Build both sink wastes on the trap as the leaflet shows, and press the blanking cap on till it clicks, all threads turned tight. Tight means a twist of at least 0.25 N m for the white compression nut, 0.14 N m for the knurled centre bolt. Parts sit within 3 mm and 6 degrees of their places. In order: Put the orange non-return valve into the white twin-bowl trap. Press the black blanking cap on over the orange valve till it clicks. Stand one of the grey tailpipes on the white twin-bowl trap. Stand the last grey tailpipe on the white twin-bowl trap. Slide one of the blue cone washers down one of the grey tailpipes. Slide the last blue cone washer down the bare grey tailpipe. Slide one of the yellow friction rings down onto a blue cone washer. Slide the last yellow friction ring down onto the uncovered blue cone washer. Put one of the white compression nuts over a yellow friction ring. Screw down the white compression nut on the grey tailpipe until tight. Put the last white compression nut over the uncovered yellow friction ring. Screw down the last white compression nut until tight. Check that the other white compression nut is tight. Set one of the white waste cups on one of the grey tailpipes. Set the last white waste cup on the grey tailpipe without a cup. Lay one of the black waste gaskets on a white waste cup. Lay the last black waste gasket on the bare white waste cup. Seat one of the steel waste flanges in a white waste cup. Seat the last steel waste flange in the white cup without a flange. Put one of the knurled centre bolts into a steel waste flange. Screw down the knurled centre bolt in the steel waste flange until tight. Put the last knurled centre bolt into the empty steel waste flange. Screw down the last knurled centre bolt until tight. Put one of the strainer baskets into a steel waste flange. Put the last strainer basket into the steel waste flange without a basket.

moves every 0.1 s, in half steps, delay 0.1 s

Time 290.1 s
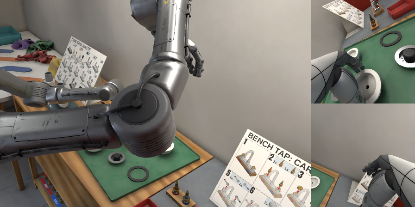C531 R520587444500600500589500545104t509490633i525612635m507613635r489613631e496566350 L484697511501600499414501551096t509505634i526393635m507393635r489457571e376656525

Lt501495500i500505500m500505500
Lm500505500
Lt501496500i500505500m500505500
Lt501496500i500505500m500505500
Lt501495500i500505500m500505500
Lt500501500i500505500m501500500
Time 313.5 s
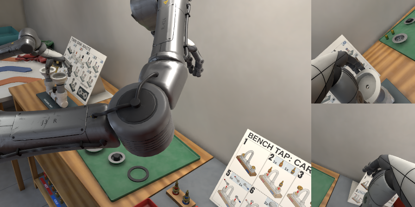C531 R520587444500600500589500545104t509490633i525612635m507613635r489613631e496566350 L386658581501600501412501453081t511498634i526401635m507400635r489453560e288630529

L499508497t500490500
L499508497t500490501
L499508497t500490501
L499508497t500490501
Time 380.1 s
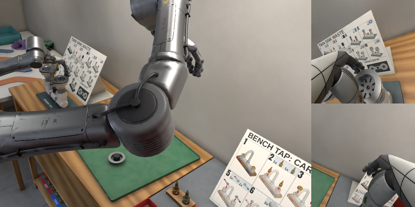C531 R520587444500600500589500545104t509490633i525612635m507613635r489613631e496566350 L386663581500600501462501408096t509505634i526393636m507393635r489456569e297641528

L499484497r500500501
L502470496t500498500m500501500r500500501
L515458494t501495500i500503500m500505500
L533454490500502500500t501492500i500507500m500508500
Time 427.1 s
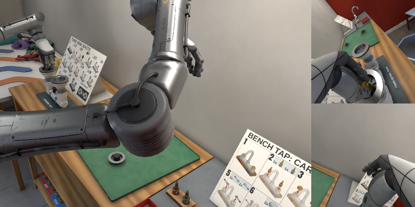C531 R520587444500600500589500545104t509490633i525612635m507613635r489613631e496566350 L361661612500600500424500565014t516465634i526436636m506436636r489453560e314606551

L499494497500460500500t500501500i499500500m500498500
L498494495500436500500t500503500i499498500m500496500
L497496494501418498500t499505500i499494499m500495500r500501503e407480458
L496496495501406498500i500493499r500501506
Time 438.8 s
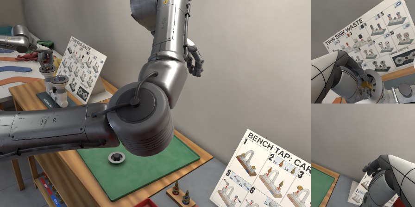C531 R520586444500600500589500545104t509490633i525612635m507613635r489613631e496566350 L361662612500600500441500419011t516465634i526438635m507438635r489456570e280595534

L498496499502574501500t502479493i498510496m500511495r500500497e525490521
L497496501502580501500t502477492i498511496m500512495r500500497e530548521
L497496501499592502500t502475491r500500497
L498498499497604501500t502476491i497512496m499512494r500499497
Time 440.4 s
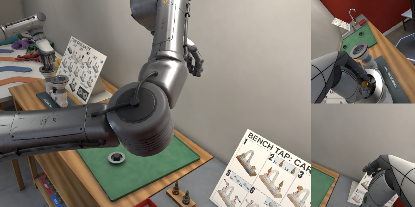C531 R520586444500600500589500545104t509490633i525612635m507613635r489613631e496566350 L361662612500600499427501569010t516464634i526437635m507437636r489453560e316605552

L500490496499486502500m500499500
L500492496500462500500t500500499i500500499
L497496496500436500500t500502500i500498500m500497500
L496496495500412500500t499504500i500495500m500494500r500501503e405468462
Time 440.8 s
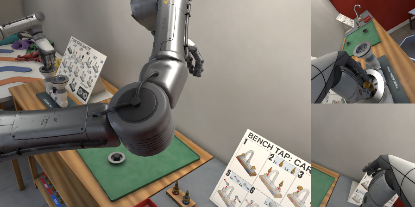C531 R520587444500600500589500545104t509490633i525612635m507613635r489613631e496566350 L361661613500600500419500558014t516466634i526435635m507436636r489453560e311604550

L496496495501398498500t499505500i499495500r500503506
L497496494503392499500t500502500i500497500r500503507
L498496495503392499500r500502507
L500498496502406496500
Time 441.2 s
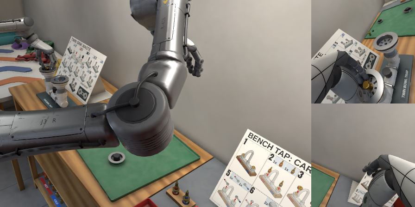C531 R520586444500600500589500545104t509490633i525612635m507613635r489613631e496566350 L360661613498600499400498493024t515470634i526429635m507430636r489456566e291595541

L503500495502422496500i500501500r500500503
L501500494502430496500m500502499r500500502e481478485
L502500492502430496500t501496500i500504500m500505499e478524486
L498500495503428499500i500505500m500505500e482548490
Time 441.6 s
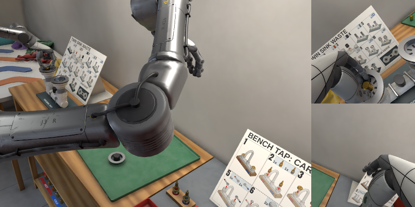C531 R520587444500600500589500545104t509490633i525612635m507613635r489613631e496566350 L361661612499600499422498437023t515469634i526430635m507431636r489457571e284582536

L499500497503444499500i500505500m500504500
L501500498504468497500t500497500i500505500m500504500
L501502498503488499500t500501500i500505500m500505500
L499500497i500505500m500500501
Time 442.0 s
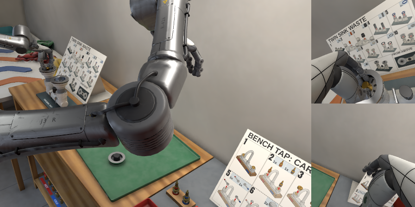C531 R520586444500600500589500545104t509490633i525612635m507613635r489613631e496566350 L361661612501600500452500412015t516467634i526436635m507436635r489457571e281590535

L497498496500506500500i499506500m500499500
L497498496500514500500t500498500i499501500m500502499
L497498496500530500500t501488497i498505497m500508497r500500498
Re500498504 L497498496500548500500t502480494i498509495m499511495r500500497e508474507
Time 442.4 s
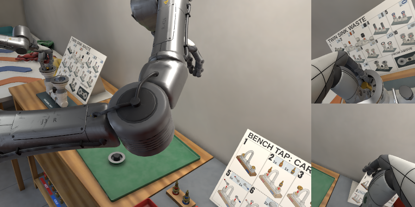C531 R520587444500600500589500545104t509490633i525612635m507613635r489613631e496566350 L361662612500600500449500414014t516468634i526439636m507436636r489457571e281590535

L497498496500564500500t503474491i497513494m499513494r500500497e515478510
Re500500504 L496496498500572500500t502476491r500500497e517504514
L496496500500576500500t502477491r500500497
L496496500500586500500t502477491r500500497
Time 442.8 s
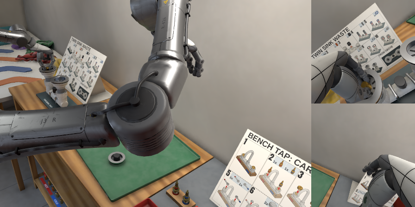C531 R520587444500600500589500545104t509490633i525612635m507613635r489613631e496565350 L361662612500600500419500442010t516465634i525439635m506438635r489457568e283587536

L497496501500596500500t502477492i498514495r500500497
L498496499500606500500t501478492r500499497
L500496500500612500500t501478492r500499497
L500496500500608500500t501479492m499514493r500499497
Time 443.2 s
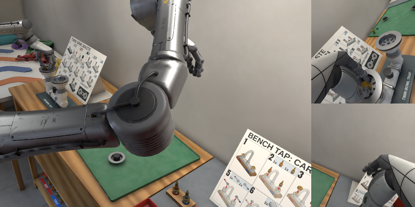C531 R520586444500600500589500545104t509490633i525612635m507613635r489613631e496565350 L361662612500600500400500505009t516464634i527439636m506438636r489456564e293599542

L501496498499596502500t501479492r500499498
L499494497499570502500t501479492i496515494m500513494
L499494497499534502500t501479492m501511495r500498499
Lt501479492
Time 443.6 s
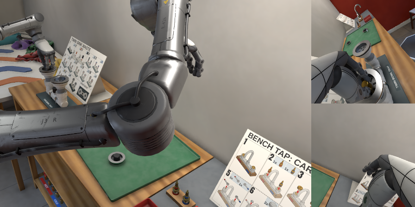C531 R520587444500600500589500545104t509490633i525612635m507613635r489613631e495565350 L361662612501600500424501565008t516463633i527438636m505440635r489455561e314605551

Lt501479492i495517493m500509495
Lt501479492
Lt500489497i497509497m500505498
L498492495t500499500i501500500m501500500
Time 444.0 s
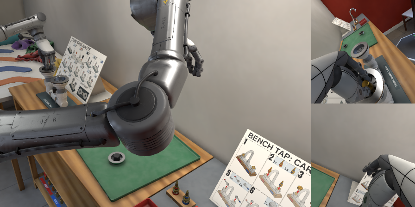C531 R520586444500600500589500545104t509490633i525612635m507613635r489613631e495565350 L361662613501600500427501568008t516463633i527437636m506441635r489453560e316605552

L498490495500498500500t500501500m500499500
L498490495500492500500i500499500
L497490494500476500500t500500499m500500499
L496494495500450500500t500500499i499499499m500499499
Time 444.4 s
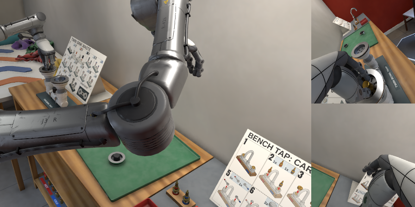C531 R520587444500600500589500545104t509490633i525612635m507613635r489613631e495565350 L361661612500600499425501566013t516466634i528436636m506438636r489453560e315605552

L496496495502424501500t499504499i500495499m500495499r500500501e414476466
L496498495502404501500t499506500i499493499m500491499r500502505
L497496496501392498500t499505501m500491500r500501506
L497496496502390496500t500501501i498498500m500496501r500501506
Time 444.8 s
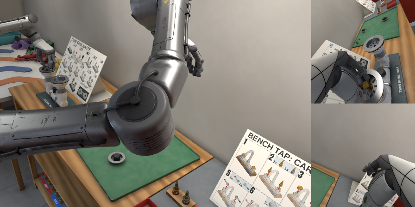C531 R520586444500600500589500545104t509490633i525612635m507613635r489613631e496565350 L361661612498600500403498522021t515469633i528431635m506433635r489454562e298600545

Re502504505 L500496496502398496500r500501505e442418464
L501498494502414496500m500500501r500502505
L503500495502424496500t500497500i500501500m500501500e483456486
L503502495501428498500t501490498i499504499m500504498r500501500e477508483
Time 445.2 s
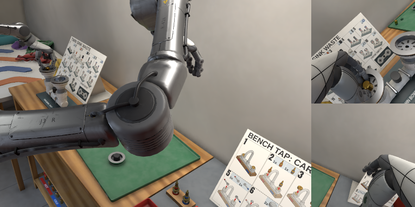C531 R520586444500600500589500545104t509490633i525612635m507613635r489613631e496566350 L360661613499600499412498452025t515470634i526429635m507429636r489456569e285584537

L501500494503428499500t500499500i500502500m500503500r500500501
L500500496504438497500t500498500i500504500m500504500
L501500498504458497500t499504501m500503501r500500501
L501502498503480499500i500504500m500505500
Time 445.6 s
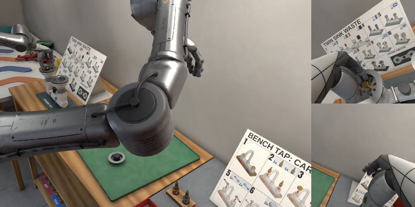C531 R520586444500600500589500545104t509490633i525612635m507613635r489613631e496566350 L361661612500600499446499416018t516467634i525432635m507433635r489457571e281588535

Li500504500m500505500
L499498497500504500500i500504500m500505500
L497496496500510500500i500505500m500501500
L497496496500522500500i500505500
